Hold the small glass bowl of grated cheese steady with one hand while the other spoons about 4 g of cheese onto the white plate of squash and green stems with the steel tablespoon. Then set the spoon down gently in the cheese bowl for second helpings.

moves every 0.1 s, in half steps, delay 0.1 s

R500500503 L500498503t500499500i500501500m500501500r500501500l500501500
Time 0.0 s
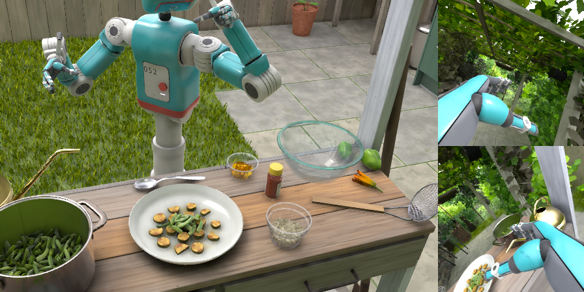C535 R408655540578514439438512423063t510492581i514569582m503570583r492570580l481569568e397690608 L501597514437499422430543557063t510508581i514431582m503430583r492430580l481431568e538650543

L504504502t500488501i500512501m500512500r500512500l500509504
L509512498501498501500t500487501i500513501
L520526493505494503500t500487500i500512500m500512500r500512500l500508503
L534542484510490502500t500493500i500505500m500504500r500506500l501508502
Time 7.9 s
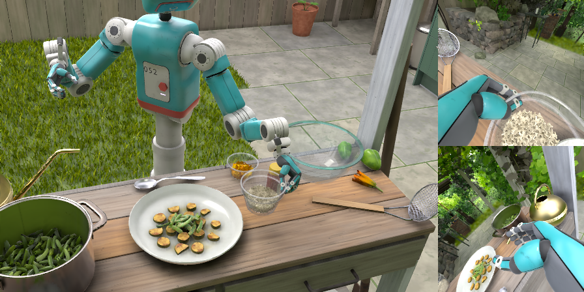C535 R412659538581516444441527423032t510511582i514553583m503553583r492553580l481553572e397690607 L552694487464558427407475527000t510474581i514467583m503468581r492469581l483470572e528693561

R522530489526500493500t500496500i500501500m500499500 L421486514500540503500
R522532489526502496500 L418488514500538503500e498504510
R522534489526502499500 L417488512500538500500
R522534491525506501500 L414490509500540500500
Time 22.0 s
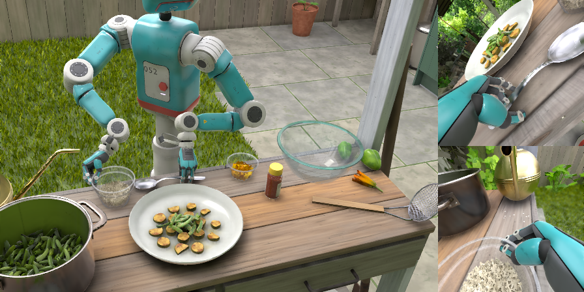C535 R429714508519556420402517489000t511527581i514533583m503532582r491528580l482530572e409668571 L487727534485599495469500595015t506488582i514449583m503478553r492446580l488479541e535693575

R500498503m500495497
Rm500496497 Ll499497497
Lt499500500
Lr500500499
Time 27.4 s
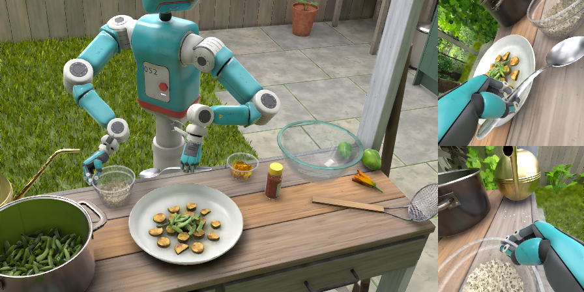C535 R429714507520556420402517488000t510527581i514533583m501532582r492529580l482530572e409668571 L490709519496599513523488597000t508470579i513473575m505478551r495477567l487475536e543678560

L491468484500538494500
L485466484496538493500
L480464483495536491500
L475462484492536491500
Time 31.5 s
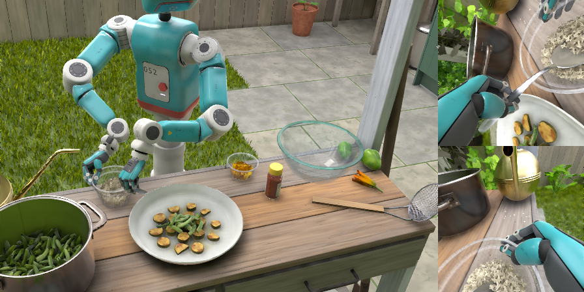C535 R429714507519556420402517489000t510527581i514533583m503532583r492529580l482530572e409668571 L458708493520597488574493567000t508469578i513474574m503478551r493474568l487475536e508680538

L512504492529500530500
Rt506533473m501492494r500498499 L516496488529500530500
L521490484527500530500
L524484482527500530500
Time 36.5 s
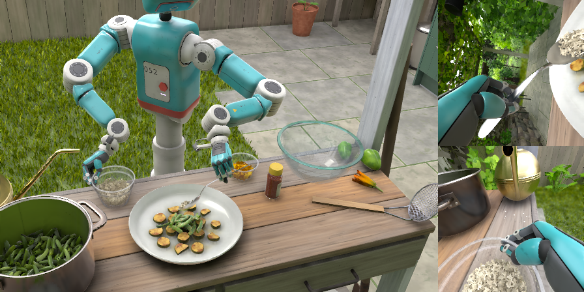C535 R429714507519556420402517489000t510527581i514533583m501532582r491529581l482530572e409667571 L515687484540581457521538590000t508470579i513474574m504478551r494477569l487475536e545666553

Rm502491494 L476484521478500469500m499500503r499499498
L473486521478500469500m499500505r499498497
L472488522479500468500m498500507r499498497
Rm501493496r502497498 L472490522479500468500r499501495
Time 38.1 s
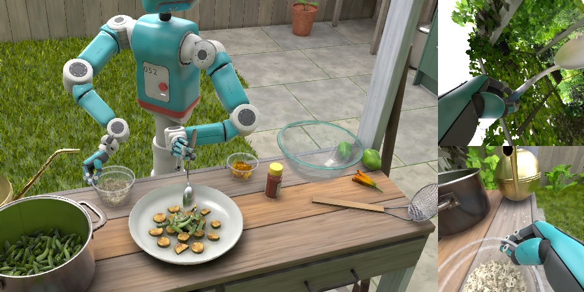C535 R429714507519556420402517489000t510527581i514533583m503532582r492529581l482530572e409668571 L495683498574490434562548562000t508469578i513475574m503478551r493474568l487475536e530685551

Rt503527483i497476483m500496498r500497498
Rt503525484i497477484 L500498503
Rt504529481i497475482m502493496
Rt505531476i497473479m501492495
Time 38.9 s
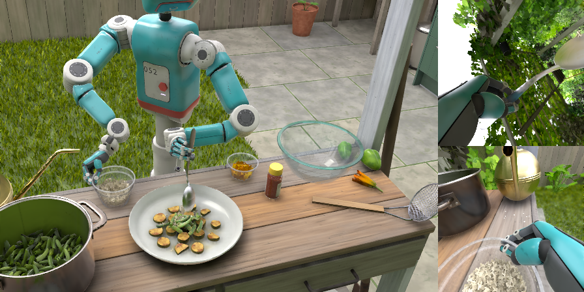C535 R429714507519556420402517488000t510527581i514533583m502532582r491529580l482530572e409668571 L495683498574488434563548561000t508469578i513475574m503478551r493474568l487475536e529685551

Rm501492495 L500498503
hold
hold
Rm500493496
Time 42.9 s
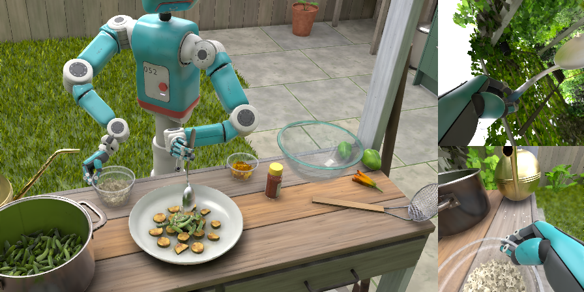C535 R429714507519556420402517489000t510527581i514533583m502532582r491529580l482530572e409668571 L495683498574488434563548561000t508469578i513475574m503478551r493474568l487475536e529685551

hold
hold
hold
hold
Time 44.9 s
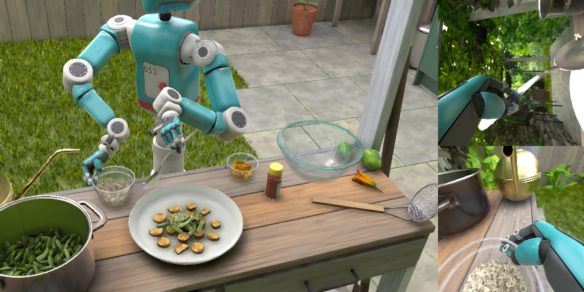C535 R429714507519556420402517489000t510527581i514533583m502532582r491529580l482530572e409668571 L486675494551563441532549581000t508469578i513475574m503478551r493474568l487475536e520685545

L481502479528498526500
L478506485530496524500
L476508492533494522500
L474512501533492519500
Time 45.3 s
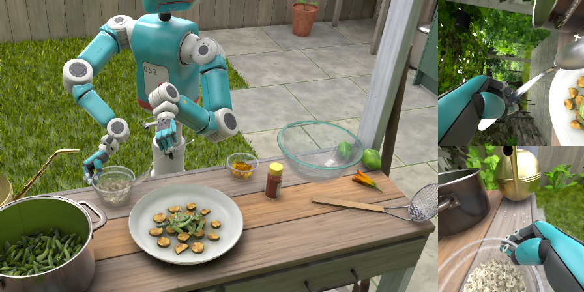C535 R429714507519556420402517489000t510527581i514533583m502532582r491529580l482530572e409667571 L482677490538582458523535591000t508469578i513475574m503478551r493474568l487475536e513684542

L474516513533488516500
L473518530532484515500
L471518542529484512500e422522518
L474518549524484508500e378542552
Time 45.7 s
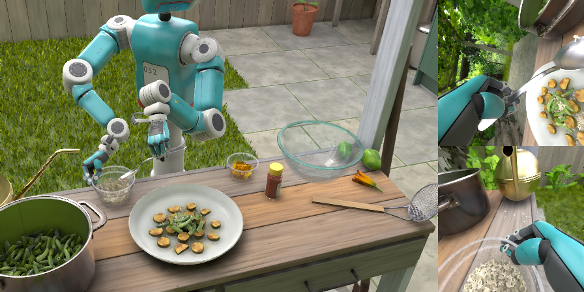C535 R429714507519556420402517489000t510527581i514533583m502532582r491529580l482530572e409667571 L476681493531594482511515598000t508469578i513475574m503478551r493474568l487475536e503683540

L480520553522484507500e379534565
L486518550521486503500e410514556
L491512541514490501500e444502539
L494506527507494502500e466500525
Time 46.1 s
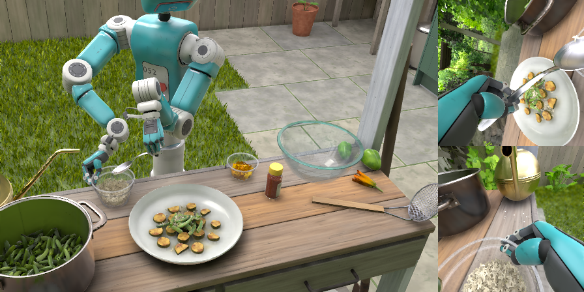C535 R429714507520556420402518488000t510527581i514533583m502532582r491529580l482530572e409668571 L471685504528596501500499600000t508469578i513475574m503478551r493474568l487475536e481689551

L498502513503496500500
hold
L500498503
hold
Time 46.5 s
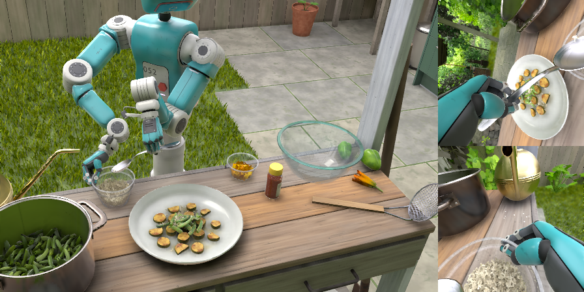C535 R429714507520556420402517488000t510527581i514533583m502532582r491529580l482530572e409668571 L471686506527596504498497600000t508469578i513475574m503478551r493474568l487475536e477690554

hold
hold
hold
L500504503
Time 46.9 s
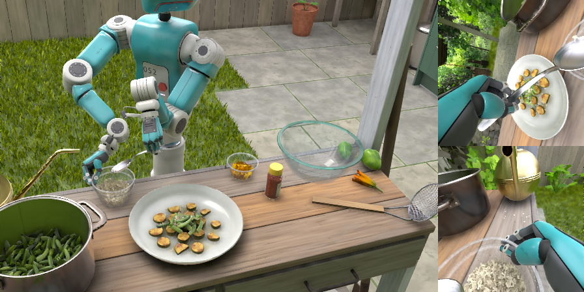C535 R429714507519556420402517489000t510527581i514533583m502532582r491529580l482530572e409668571 L471686506527596503498497600000t508469578i513475574m503478551r493474568l487475536e477690555

L499510501499502501500e508506500
L497522500497504503500e518512502
L494534500497504503500e527518506
L493540501498506504500e529520509
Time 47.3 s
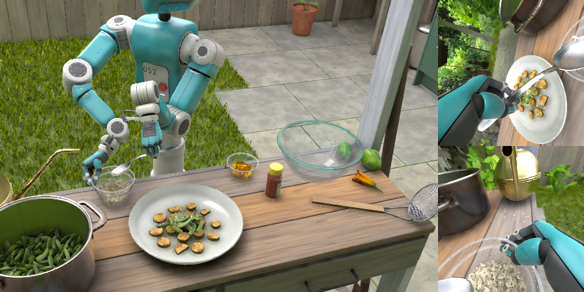C535 R429714507520556420402517489000t510527581i514533583m502532582r491529580l482530572e409668571 L470690506527596502499498600000t508469578i513475574m503478551r493474568l487475536e479691555

Rt505533474r502495498 L494542500497506505500e529518509
L494542500496506504500e529518509
L494540500496506504500e528514507
L493534501497504505500e522510504
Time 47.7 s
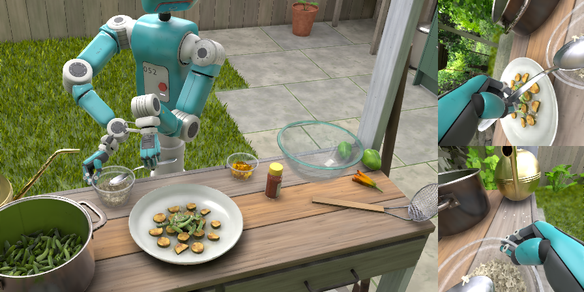C535 R429714507519556420402517489000t510527581i514533583m502532582r491529581l482530572e409668571 L469699505524597498504501600000t508469578i513475574m503478550r493474568l487475536e486696558

L493526501500502506500e515506502
L494520502500502506500
L494516502500502506500
L494512502500500506500
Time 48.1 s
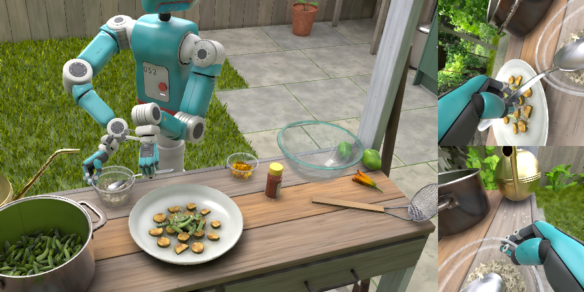C535 R429714507519556420402517489000t510527581i514533583m502532582r491529581l482530572e409668571 L467705505520598497506501600000t508469578i513475574m503478550r493474568l487475536e490698559

L493512504500500506500e506500498
L494512505500500506500e510500496
L496512504501500504500e510500496
L494512502501500504500e507500496
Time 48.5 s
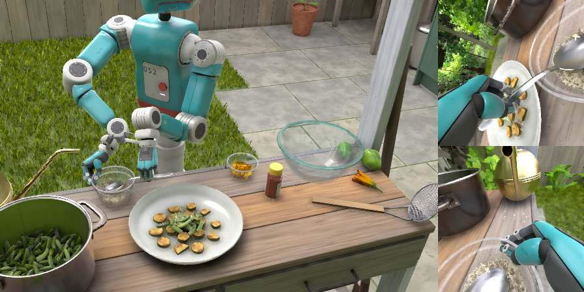C535 R429714507519556420402517489000t510527581i514533583m502532582r492529581l482530572e409668571 L466708505516599498506501600000t508469578i513475574m503478550r493474568l487475536e491699560

L494510502501500504500e507500496
L497508503501500504500e509498495
L498504504500500503500e507498493
hold
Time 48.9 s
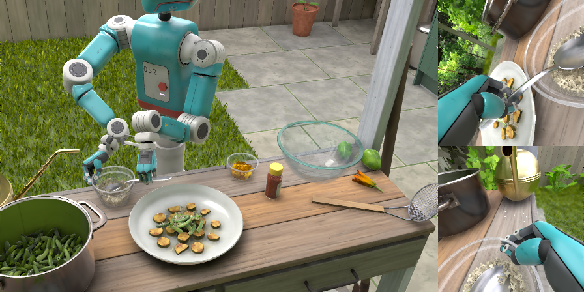C535 R429714507519556420402517489000t510527581i514533583m502532582r492529581l482530572e409667571 L465710505513599499506501600000t508469578i513475574m503478550r493474568l487475536e493699559

hold
Rr502494497
hold
hold
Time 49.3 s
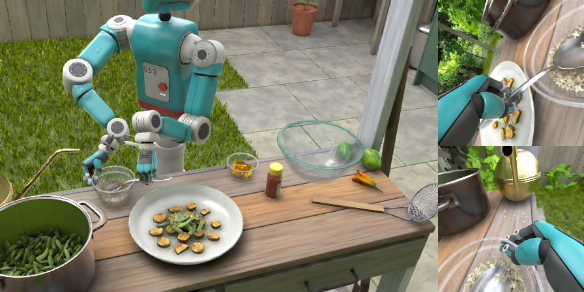C535 R429714507519556420402517489000t510527581i514533583m502532582r491529581l482530572e409668571 L465710505513599498506501600000t508469578i513475574m503478550r493474568l487475536e494699559

hold
hold
hold
hold
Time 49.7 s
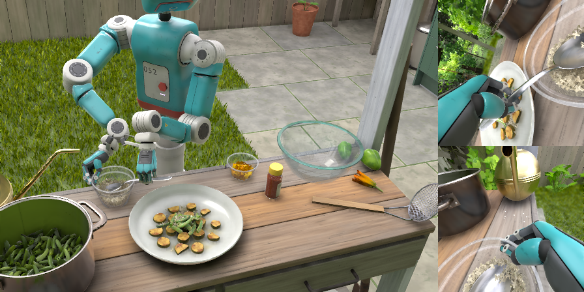C535 R429714507519556420402517489000t510527581i514533583m502532582r491529581l482530572e409668571 L465710505513599498506501600000t508469578i513475574m503478550r493474568l487475536e494699559

hold
hold
hold
hold
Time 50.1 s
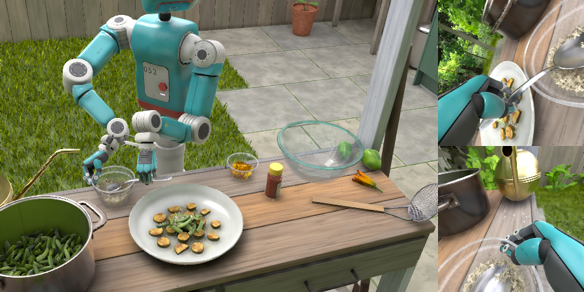C535 R429714507519556420402517489000t510527581i514533583m502532582r491529581l482530572e409668571 L465710505513599498506501600000t508469578i513475574m503478550r493474568l487475536e494699559

hold
hold
hold
hold
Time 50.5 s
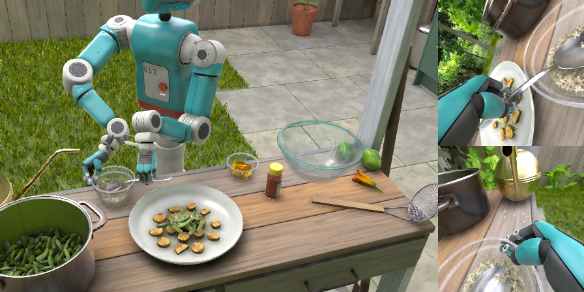C535 R429714507519556420402517489000t510527581i514533583m502532582r491529581l482530572e409668571 L465710505513599498506501600000t508469578i513475574m503478550r493474568l487475536e494699559

hold
hold
hold
hold
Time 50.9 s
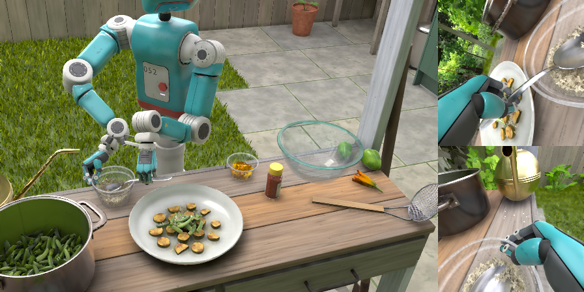C535 R429714507519556420402517489000t510527581i514533583m502532582r491529581l482530572e409668571 L465710505513599498506501600000t508469578i513475574m503478550r493474568l487475536e494699559

hold
hold
hold
hold
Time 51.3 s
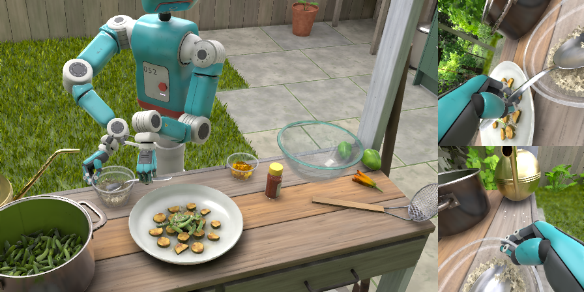C535 R429714507519556420402517489000t510527581i514533583m502532582r491529581l482530572e409668571 L465710505513599498506501600000t508469578i513475574m503478550r493474568l487475536e494699559

hold
hold
hold
hold
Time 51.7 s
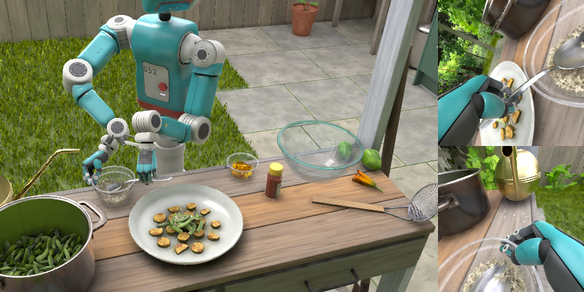C535 R429714507519556420402517489000t510527581i514533583m502532582r491529581l482530572e409668571 L465710505513599498506501600000t508469578i513475574m503478550r493474568l487475536e494699559

Rr502494496
hold
Rr502493495
Rm501493496r500492494
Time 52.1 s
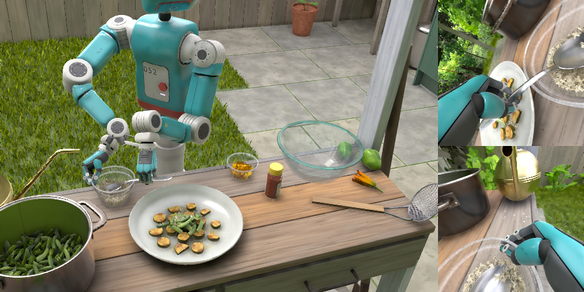C535 R429714508519556420402517489000t510527581i514533583m502532582r494529580l482530572e409668571 L465710505513599498506501600000t508469578i513475574m503478550r493474568l487475536e494699559

hold
Rr501494495
Rt503528482i497475483m499497499r500495497
Rt501524486i497478485m498499499r500497497
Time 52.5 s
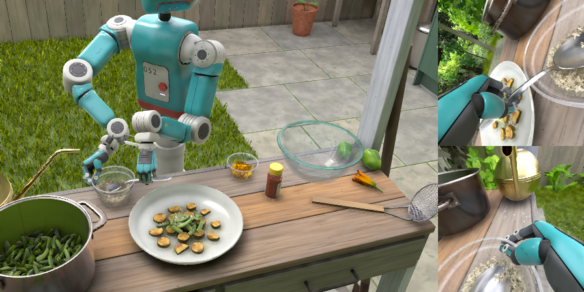C535 R429714508519556420402517488000t511527581i514533583m505533583r492529579l482530572e409668571 L465710505513599498506501600000t508469578i513475574m503478550r493474568l487475536e494699559

Rt502526484i497477484m499497498r501497499
Rt504529481i497475482m500494496
Rt505531476i497473479m501492495
Rt505532474i497472478r502495497
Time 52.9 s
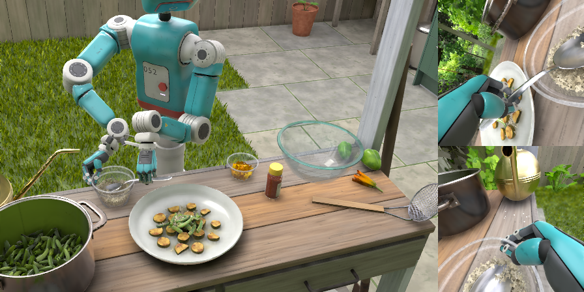C535 R429714507519556420402517489000t510527581i514533583m503533582r491529580l482530572e409668571 L465710505513599498506501600000t508469578i513475574m503478550r493474568l487475536e494699559

Rm501491495r502494497
hold
hold
hold
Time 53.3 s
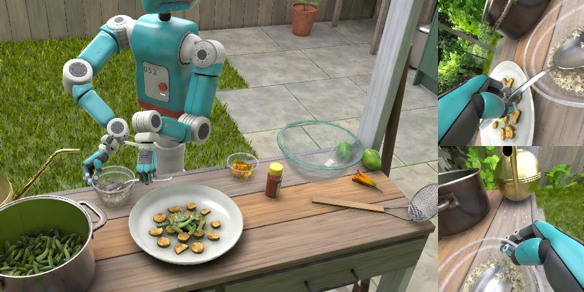C535 R429714507519556420402517488000t510527581i514533583m503532582r491529580l482530572e409668571 L465710505513599498506501600000t508469578i513475574m503478550r493474568l487475536e494699559

Rt505532475m500493496
hold
hold
Rt504530479i497474481m499494497r502495498
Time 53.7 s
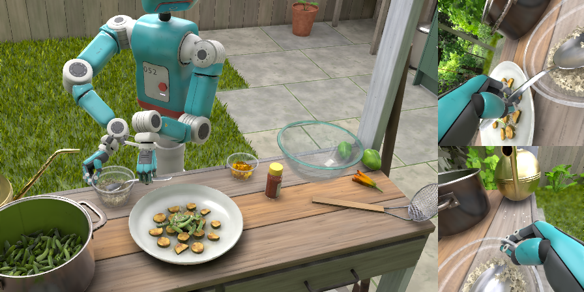C535 R429714507519556420402517488000t510527581i514533583m504533583r491529580l482530572e409668571 L465710505513599498506501600000t508469578i513475574m503478550r493474568l487475536e494699559

Rt505532475i497472478m499493496r502495497
Lt500503500i501490507m501501504r501489508
Rm500492495 Lt496522501i501483508m502501506r502486509
Lt495528501i500483508r502485509
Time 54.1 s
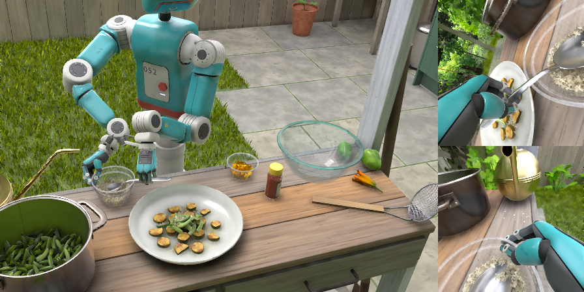C535 R429714507519556420402517488000t510527581i514533583m503533583r491529580l482530572e409668571 L465710505513599498506501600000t507471578i513473576m503477551r493470571l487475536e494699559

L500500503t495524501i499482506m502501506r501483506
Rt503527483i497475483m499496498r502496498 Lt497511500i500483502m500500499r500483503
Rt502523486i497477485m498497498 Lt499502500i501488500m499499497r499488502
Li501494499m498498494r499495500
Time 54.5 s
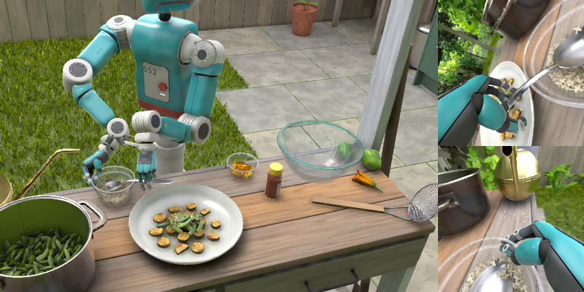C535 R429714508520556420402517488000t510527581i514533583m504533583r491529580l482530572e409668571 L465710505513599498506501600021t502495580i513450583m505479556r495449579l487475536e494699559

Rt503527483i497475483m499494496r502495497 Lm499499498
Rt504530479i497474481m501492496r502494497 Lt499499501
Rt506533475i497472479m501491495 Lr499500501
Rt506533474i497472478 Lr498500501
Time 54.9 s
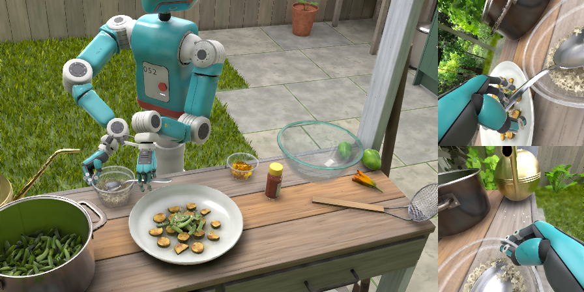C535 R429714507519556420402517488000t510527581i514533583m501532582r491529580l482530572e409668571 L465710505513599498506501600022t502494580i514447582m504478553r494447579l487475536e494699559

Rm502492494
Rt504531478i497474480m500494496
Rt503527483i497476484m500496498r502496498
Rt504529480i497475482m501495497r502495497
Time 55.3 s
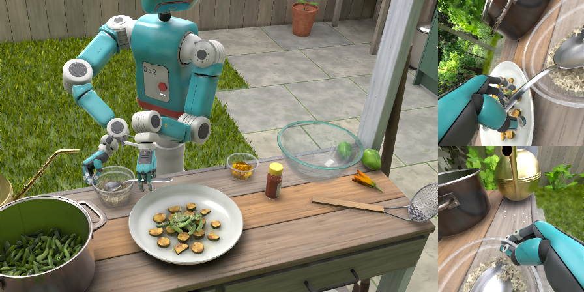C535 R429714508519556420402517488000t510527581i514533583m502532582r491529580l482530572e409668571 L465710505513599498506501600022t501494581i514447582m504478553r492447580l487475536e494699559

Rt506533474i497473479m502492495 L501496501
Rm500492495 L500492503e503494489
Rt504531478i497474481m499494497 L499484501e505490482
Rt503528482i497476483m500495497 L497474503e507486475
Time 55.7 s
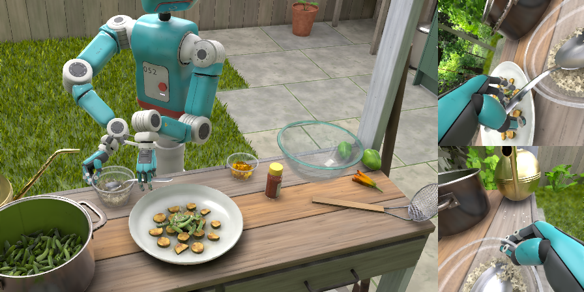C535 R429714508519556420402517488000t510527581i514533583m504532582r491529580l482530572e409668571 L465709505513599498506501600022t501494581i514447582m504478553r492447580l487475536e494699559

Rt502524486i497478485m499497498r502496498 L497466503e506484471
Rt503527482i497476483m501495497 L496460501501500504500e503480468
Rt505531478i497474481m501494496r502495497 L493458501504502510500e502478469
Rt506533474i497473478m501492495r502494496 L493458501505504514500e503478470
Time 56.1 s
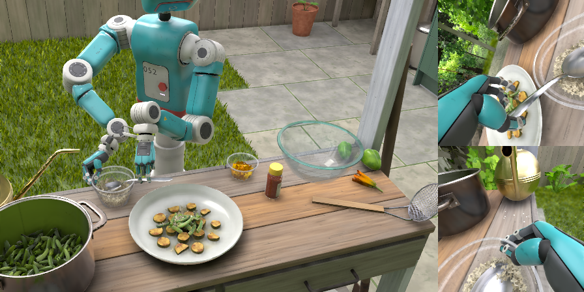C535 R429714507519556420402517488000t510527581i514533583m503532582r491529581l482530572e409668571 L464702505511599499506500600022t501494581i514447582m504478553r492447580l487475536e496696553

Rm500493496 L494466500506504513500e503480473
Rt503527482i497476483m498496498r502495497 L496476501504502510500e502486482
Rm500495497r500495496 L497488503502500506500e501492489
Rt504530478i497474481m501494496 L499494501
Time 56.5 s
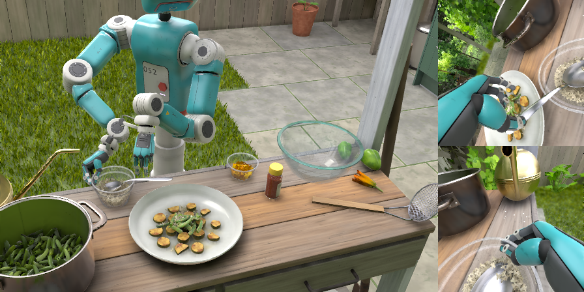C535 R429714507520556420402517488000t510527581i514533583m502532582r493529580l482530572e409668571 L462696505503600502508498600022t501494581i514447582m504478553r492447580l487475536e497692548

Rt506533474i497473479m501492495
Rr500496497
hold
Rt503526484i497476484m500496498r500497498
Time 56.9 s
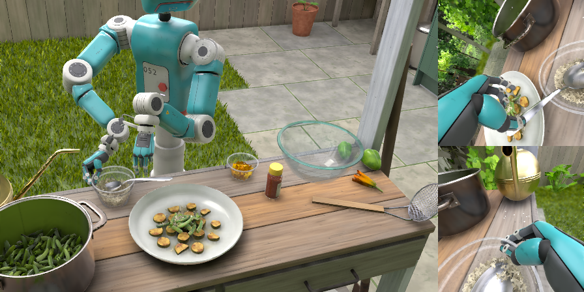C535 R429714507520556420402517488000t510527581i514533583m504532582r492529579l482530572e409668571 L462696504502600503508497600022t501494581i514447582m504478553r492447580l487475536e497692548

Rt502524487i497477486m499497499r501498499
Rr501498500
Rt503525484i497476484m500495497r501498499
Rt504529480i497475482m500493496r501496498
